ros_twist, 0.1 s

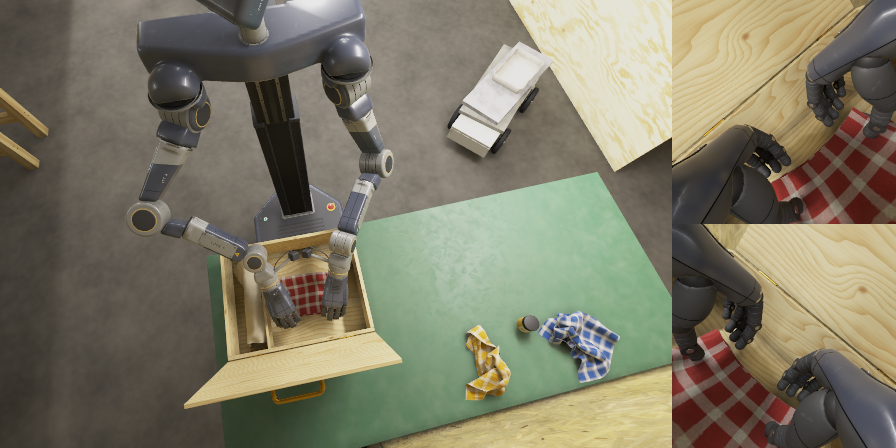R 562 -57 883, 17 13 -98, 95 23 20, 38, tips 15 20 125, 21 74 126, 4 74 125, -13 74 121, -28 76 109. L 565 53 885, 17 -15 -97, -94 29 -20, 39, tips 15 -20 124, 21 -74 126, 4 -74 125, -13 -74 122, -28 -76 109. Base. Camera 776 42 2060, -38 7 -92, 20 98 0

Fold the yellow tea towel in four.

right_twist: {linear: {x: 0.010, y: 0.004, z: 0.007}, angular: {x: -0.01, y: -0.04, z: 0.00}}
right_gripper: {position: 0.043}
right_thumb: {thumb_x: 0.000, thumb_y: 0.000, thumb_z: 0.000}
right_index: {index_x: 0.000, index_y: 0.000, index_z: 0.000}
right_middle: {middle_x: 0.000, middle_y: 0.000, middle_z: 0.000}
right_ring: {ring_x: 0.000, ring_y: 0.000, ring_z: 0.000}
right_little: {little_x: 0.000, little_y: 0.000, little_z: 0.000}
left_twist: {linear: {x: 0.010, y: -0.004, z: 0.004}, angular: {x: 0.00, y: 0.00, z: 0.00}}
left_gripper: {position: 0.043}
left_thumb: {thumb_x: 0.000, thumb_y: 0.000, thumb_z: 0.000}
left_index: {index_x: 0.000, index_y: 0.000, index_z: 0.000}
left_middle: {middle_x: 0.000, middle_y: 0.000, middle_z: 0.000}
left_ring: {ring_x: 0.000, ring_y: 0.000, ring_z: 0.000}
left_little: {little_x: 0.000, little_y: 0.000, little_z: 0.000}
cmd_vel: {linear: {x: 0.000, y: 0.000}, angular: {z: 0.00}}
